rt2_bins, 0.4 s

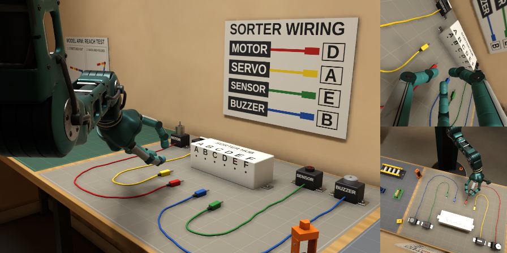R 532 100 95, 70 -37 -61, -14 -91 39, 26, tips 0 -21 152, 18 10 152, -18 11 152. Camera -194 -341 368, 87 43 -24, 44 -90 0

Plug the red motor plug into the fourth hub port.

0 128 128 104 128 128 128 210 128 128 128 128 128 128 128 128 128
